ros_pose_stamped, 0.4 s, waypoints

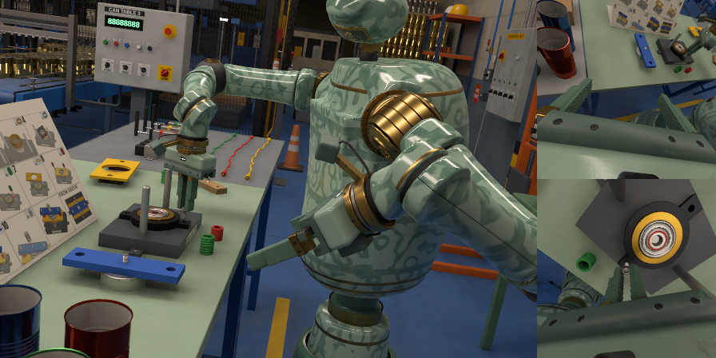R 411 -59 84, 1 0 -100, 71 -71 1, 12. L 309 462 215, 59 -55 -59, -60 -79 14, 110. Base. Camera 466 1118 470, -19 -95 -25, -98 16 13
right_pose: {position: {x: 0.4108, y: -0.0591, z: 0.0842}, orientation: {x: 0.924, y: 0.383, z: 0.002, w: 0.003}}
right_gripper: {position: 0.0120}
left_pose: {position: {x: 0.3094, y: 0.4617, z: 0.2150}, orientation: {x: 0.855, y: -0.256, z: 0.404, w: 0.202}}
left_gripper: {position: 0.1100}
base: {forward: 0.0000, left: 0.0000, turn_left: 0.000}

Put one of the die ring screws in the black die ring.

right_pose: {position: {x: 0.4099, y: -0.0628, z: 0.0814}, orientation: {x: 0.924, y: 0.382, z: -0.001, w: -0.001}}
right_gripper: {position: 0.0000}
left_pose: {position: {x: 0.3092, y: 0.4616, z: 0.2152}, orientation: {x: 0.855, y: -0.256, z: 0.404, w: 0.202}}
base: {forward: 0.0001, left: 0.0001, turn_left: 0.000}
